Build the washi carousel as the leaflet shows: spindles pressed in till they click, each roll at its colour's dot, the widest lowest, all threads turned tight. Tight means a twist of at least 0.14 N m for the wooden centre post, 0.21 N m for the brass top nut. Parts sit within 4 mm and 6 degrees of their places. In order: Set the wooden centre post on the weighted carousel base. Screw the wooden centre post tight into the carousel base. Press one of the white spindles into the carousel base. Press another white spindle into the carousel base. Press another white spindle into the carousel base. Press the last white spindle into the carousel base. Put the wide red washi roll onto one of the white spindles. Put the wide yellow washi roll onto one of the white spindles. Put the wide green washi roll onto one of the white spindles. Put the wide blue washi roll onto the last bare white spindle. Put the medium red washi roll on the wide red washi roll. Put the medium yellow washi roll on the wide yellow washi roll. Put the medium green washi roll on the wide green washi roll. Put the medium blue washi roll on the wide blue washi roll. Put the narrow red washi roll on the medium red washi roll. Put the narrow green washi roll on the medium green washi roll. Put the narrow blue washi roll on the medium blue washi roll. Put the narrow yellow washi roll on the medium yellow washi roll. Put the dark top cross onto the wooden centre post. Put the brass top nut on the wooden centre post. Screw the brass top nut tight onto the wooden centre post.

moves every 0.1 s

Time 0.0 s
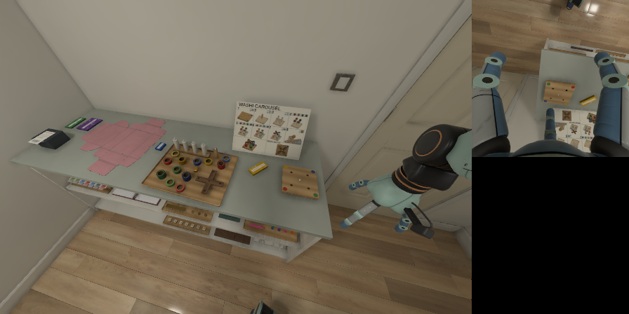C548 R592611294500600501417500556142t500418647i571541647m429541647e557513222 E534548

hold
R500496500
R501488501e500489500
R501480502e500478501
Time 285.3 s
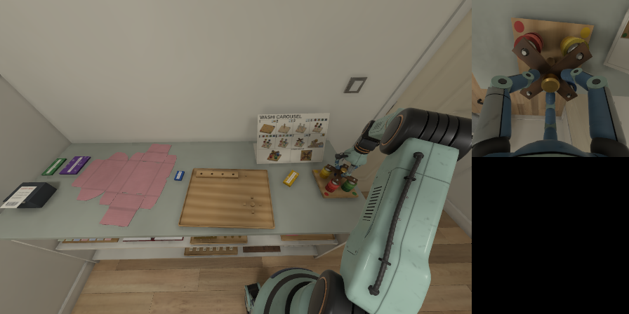C548 R637660369500600501532499595040t500472647i525514647m476514646e593554307 E492548

R500500500500447500500
R500500500500448500500
R500500500500448500500
R500500500500447500500
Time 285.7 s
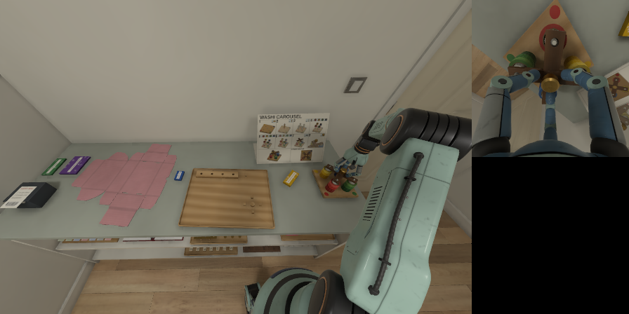C548 R637660369500600501454499589040t500472647i525514647m476514646e593554307 E492548

R500500500500448500500
R500500500500448500500
R500500500500448500500
R500500500500447499500
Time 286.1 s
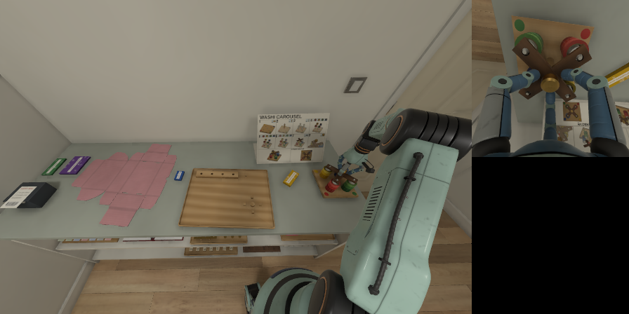C548 R637660369500600501404499529040t500472647i525514647m476514646e593554308 E492548

R500500500500448499500
R500500500500447500500
R500500500500447500500
R500500500500452500500
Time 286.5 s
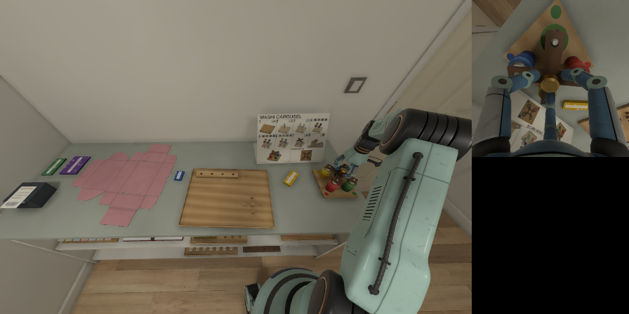C548 R637660369500600500412500452040t500472647i525514647m476514646e593554308 E492548

R500500500500469500500
R500500500500490500500
hold
R500500500500500500500
hold
R500500500500501500500t500505500i496498500m504497500
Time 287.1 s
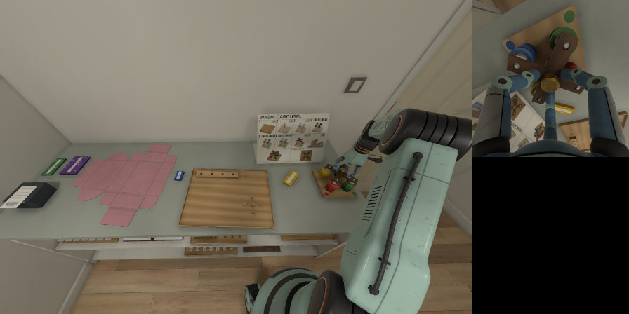C548 R637660369500600500422500437040t500472647i525514647m476514646e593554308 E492548

R500499500500503500500
R500499500500506500500t500505500i496498500
R500500500500509500500t500505500i496498500m504498500
R500500500500513500500t500505500i496498500m504498500
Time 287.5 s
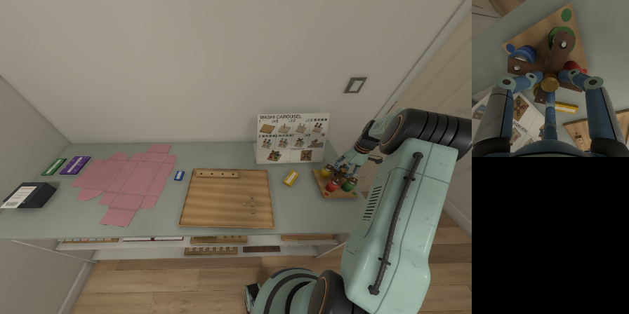C548 R637660369500600500417500444030t500478647i520512647m480511646e593554308 E492548

R500500500500528500500t500499500i496498500m504498500
R500500500500545500500t500499500i496497500m500500499
R500500499500553500500t500506498i495497498m504497498
R500500500500553500500t500512496i488494494m512493494
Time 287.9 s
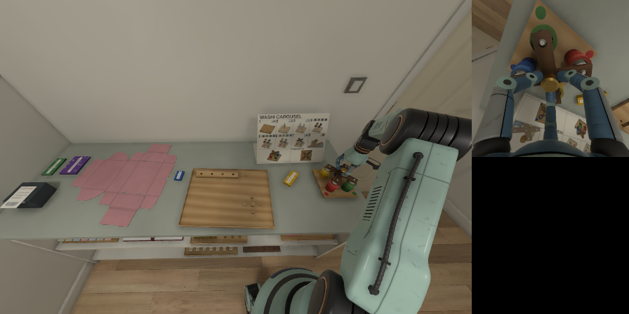C548 R637660369500600501400500500027t500478647i518509647m481512647e593554308 E492548

R500500500500552500500t500517493i482491490m519488490
R500500500500553500500i481491489m520487489
R500500500500553500500t500515493m519487489
R500500500500553500500m518487489
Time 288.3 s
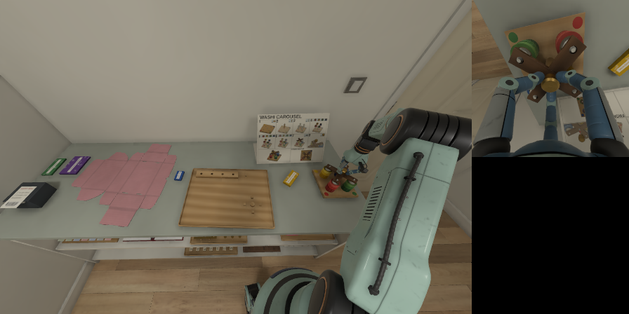C548 R637660369500600501423500564024t500481647i517509646m483512646e593554307 E492548

R500500500500553500500
R500500500500553500500
R500500500500553501500
R500500500500553501500
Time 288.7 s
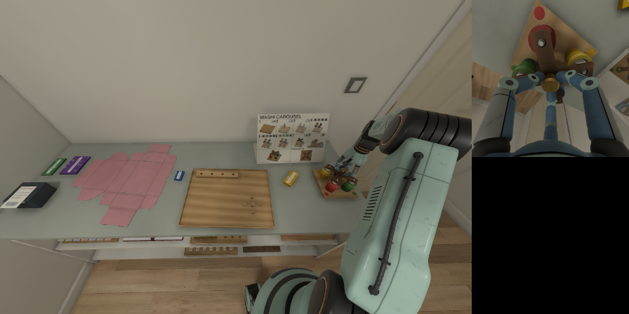C548 R637660369500600501503499600023t500481646i517509646m483512646e593554307 E492548

R500500500500553500500
R500500500500552500500i481492490m517487490
R500500499500553500500
R500500499500554500500
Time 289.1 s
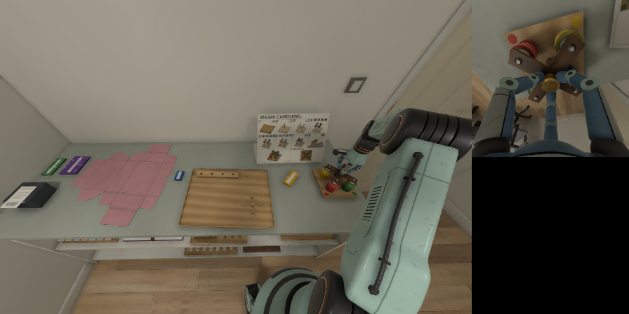C548 R637660369500600501574499567023t500481646i517509646m483512646e593554307 E492548

R500500499500553500500
R500500499500553500500i480493490
R500500499500553500500
R500500499500552500500
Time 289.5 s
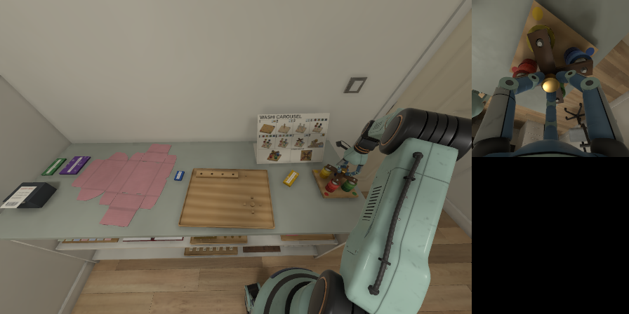C548 R637660369500600501600500493023t500481646i517509646m483512646e593554308 E492548

R500500499500553500500
R500500499500552500500
R500500499500552500500
R500500499500554500500
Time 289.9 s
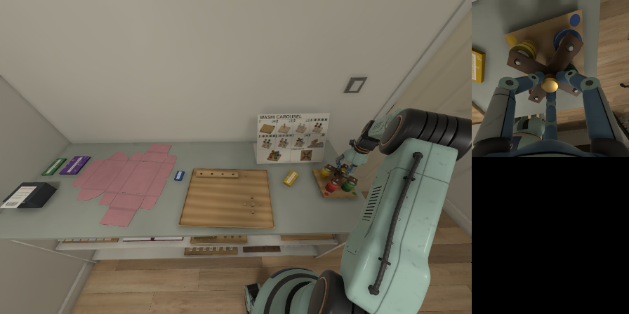C548 R637660369500600500565500424023t500481646i517509646m483511646e593554308 E492548

R500500499500554500500
R499500499500553500500
R499500499500553500500i480494490m517487490
R499500499500549500500
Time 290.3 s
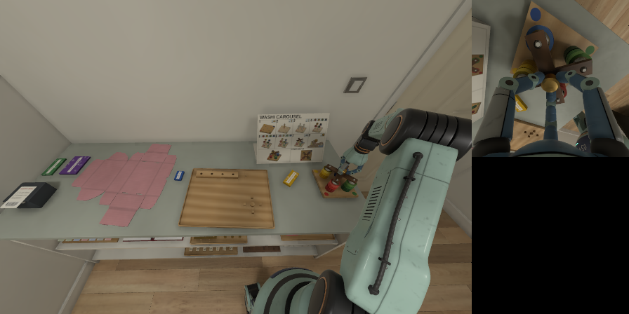C548 R637660369500600501489501401023t500481646i517509646m483511646e593554308 E492548

R499500499500531500500
hold
hold
hold
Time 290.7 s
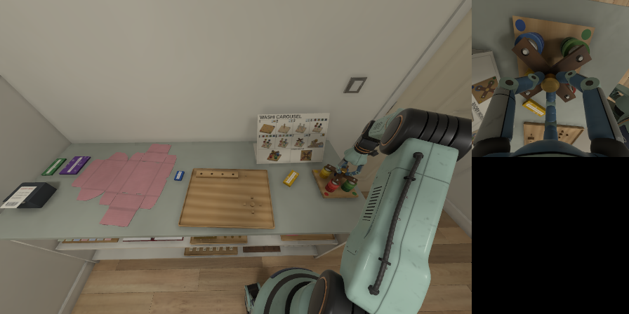C548 R637660369500600501462501407023t500481646i517510646m483511646e593554307 E492548

R499500500500497500500t500508497i490497496m509493496
R499500500500493500500t500499500i499500500m501500500
R499500500500489500500t500498500i502501500m498501500
R499500500500483500500t500496500i504502500m497502500
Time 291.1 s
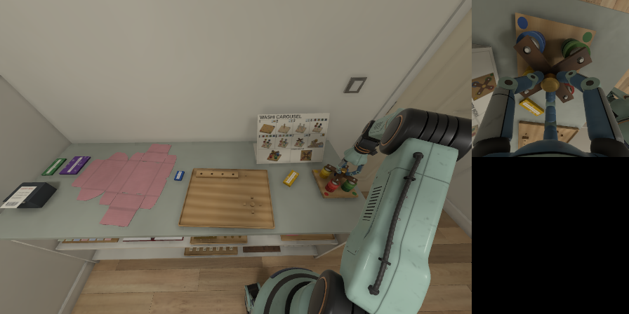C547 R637660369500600501471501404027t500478647i518511647m481511647e593554308 E492548

R500500500500468500500t500495500i505503500m495503500
R500500500500454500500t500495500i505503500
R500500500500449500500i503502500m497501500
R500500500500448500500t500499500m499500500
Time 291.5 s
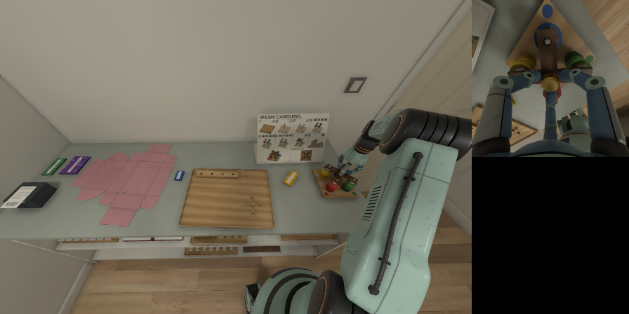C548 R637660369500600501532501405038t500473647i523514647m477514647e593554308 E492548

R500500500500448500500
R500500500500449500500
R500500500500448500500
R500500500500447500500
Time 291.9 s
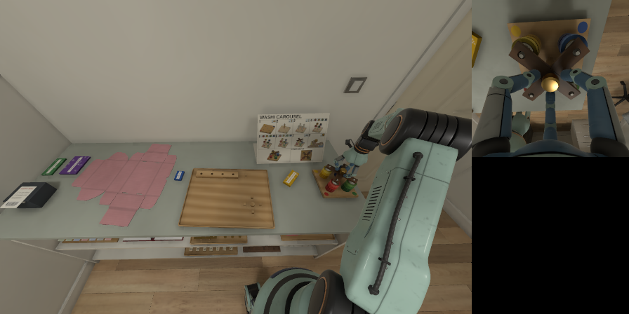C548 R637660369500600501590500457038t500473647i523514647m477514647e593554308 E492548

R500500500500448500500
R500500500500447500500
R500500500500448500500
R500500500500448500500
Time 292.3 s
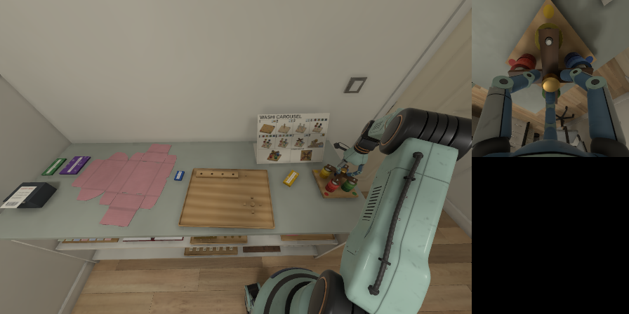C548 R637660369500600501594499533038t500473647i523514647m477514647e593554308 E492548

R500500500500448500500
R500500500500448500500
R500500500500447500500
R500500500500448500500
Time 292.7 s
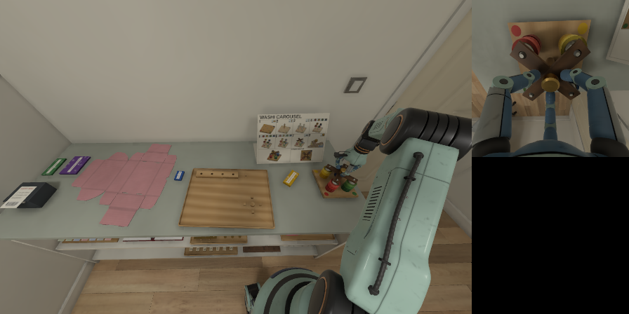C548 R637660369500600501542499591038t500473647i523514647m477514647e593554307 E492548

R501500500500447500500
R500500500500448500500
R500500500500448500500
R500500500500448500500
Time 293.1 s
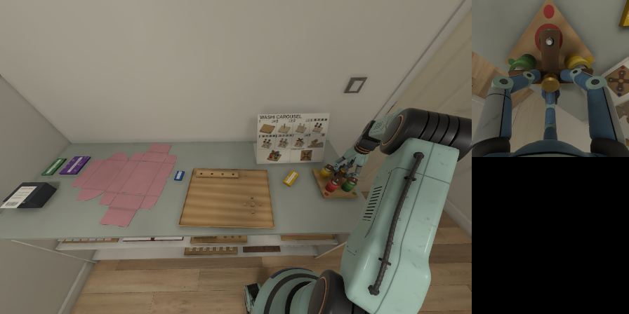C548 R637660369500600501465499594038t500473647i523514647m477514647e593554307 E492548

R500500500500447500500
R500500500500447500500
R500500500500447499500
R500500500500448499500
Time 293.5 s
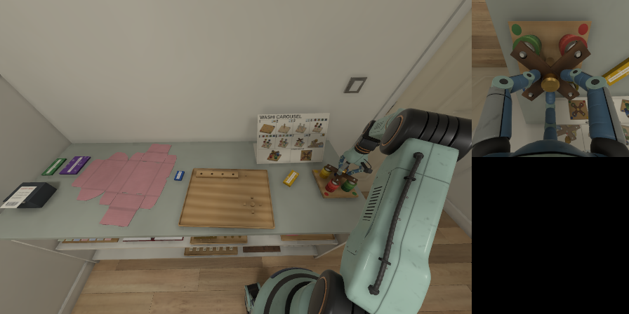C548 R637660369500600501408499540038t500473647i523514647m477514647e593554307 E492548

R500500500500447500500
R500500500500447500500
R500500500500448500500
R500500500500452500500
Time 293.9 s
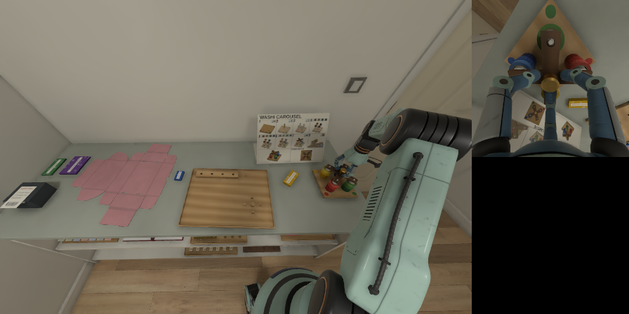C548 R637660369500600501404500471038t500473647i523514647m477514647e593554308 E492548

R500500500500469500500
hold
hold
hold
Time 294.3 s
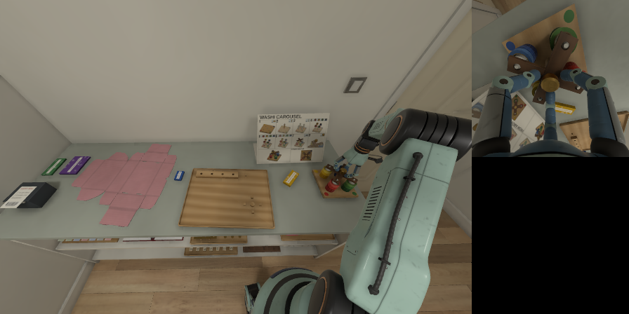C548 R637660369500600500421500438038t500473647i523514647m477514647e593554308 E492548

R500500500500503500500t500506500i496497500m504497500
R500500500500506500500
R500500500500509500500t500506500i495497500m504497500
R500500500500514500500t500506500i495497500m505498500
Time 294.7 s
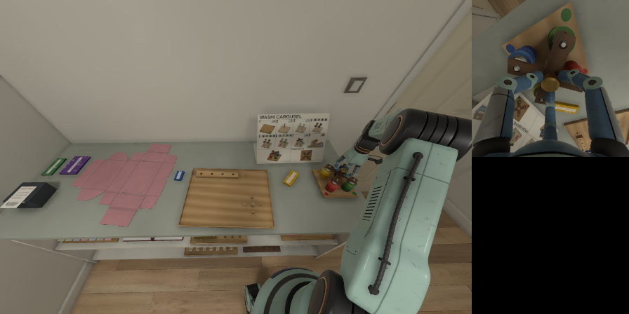C548 R637660369500600500416500445029t500478647i520511647m480511647e593554308 E492548

R500500500500529500500t500501500i495497500m505498500
R500500500500544500500t500502499i498499499m501499499
R499500499500551500500t500508496i491496495m507494496
R500501500500553500500t500515494i484492492m514490492
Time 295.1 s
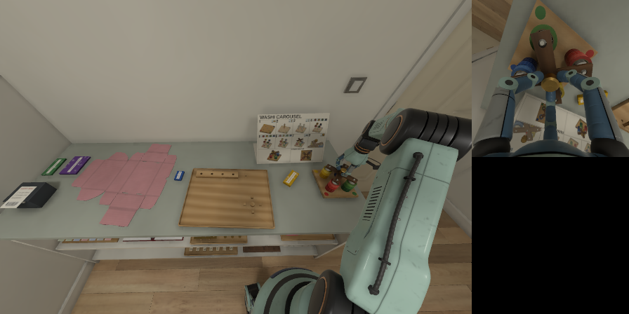C548 R637660369500600501400500491027t500479647i519510647m482511647e593554307 E492548

R500500500500553500500t500518492i481490489m519488489
R500500500500554500500
R500500500500553500500t500516492
R500500500500552500500
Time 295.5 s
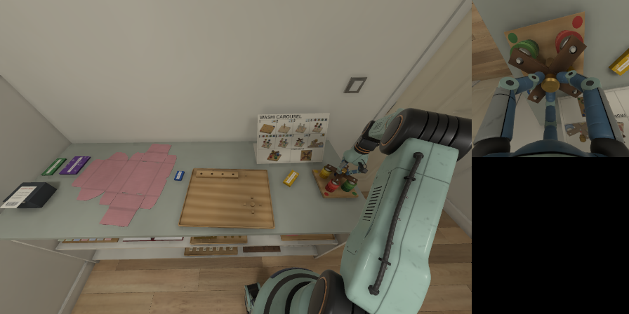C548 R637660369500600501431499572024t500481647i517510646m483511646e593554308 E492548

R500500500500553500500m518488489
R500500500500553500500
R500500500500554501500
R500499500500553501500
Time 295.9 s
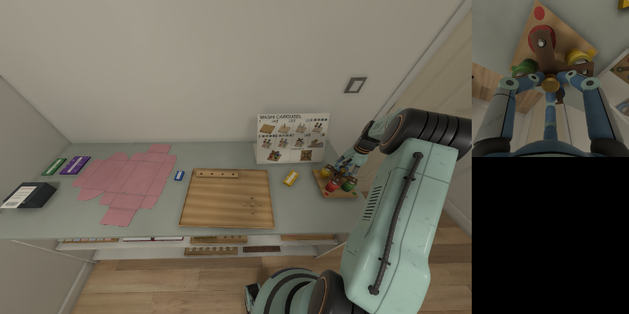C548 R637660369500600501504499600024t500481647i517510646m483511646e593554308 E492548

R500500500500553500500
R500500500500553500500
R500499500500553500500
R500500500500553500500
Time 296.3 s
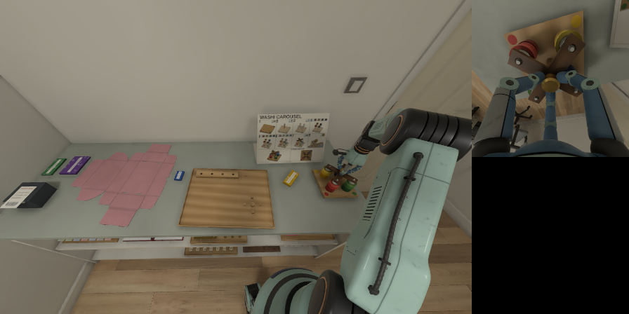C548 R637660369500600501575499566024t500481647i517510646m483511646e593554308 E492548

R500500500500553500500m517487490
R500499499500552500500
R500500499500553500500
R500500499500554500500
